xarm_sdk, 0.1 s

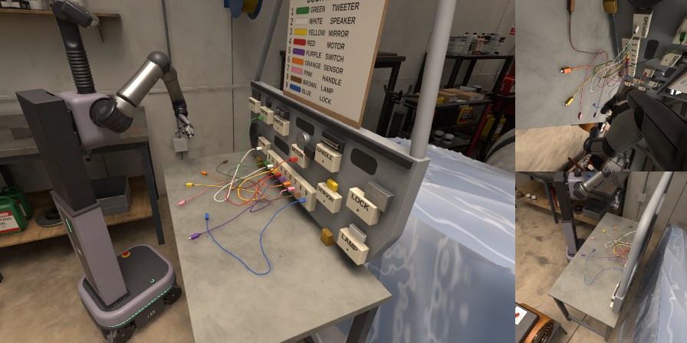R 366 -145 186, -71 -17 -68, 35 -93 -13, 16, tips 14 20 90, 14 59 91, 6 37 62, -8 33 56. Base. Camera -348 -1199 673, 69 55 -48, 63 -77 3
arm.set_servo_cartesian([366.4, -144.6, 186.4, -169.1, 46.0, 28.4])
arm.set_gripper_position(166)
arm.move_thumb(13.9, 19.9, 90.5)
arm.move_index(14.4, 59.3, 91.3)
arm.move_middle(5.7, 37.0, 61.7)
arm.move_ring(-8.3, 33.5, 55.6)
base.move(0.0, 0.0, 0.0)

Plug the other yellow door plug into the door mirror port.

arm.set_servo_cartesian([347.3, -166.3, 176.9, -170.5, 47.0, 15.4])
arm.set_gripper_position(165)
arm.move_thumb(13.8, 20.1, 90.5)
arm.move_middle(5.7, 36.4, 61.0)
arm.move_ring(-8.3, 33.5, 55.7)
base.move(-0.1, -0.1, 0.0)
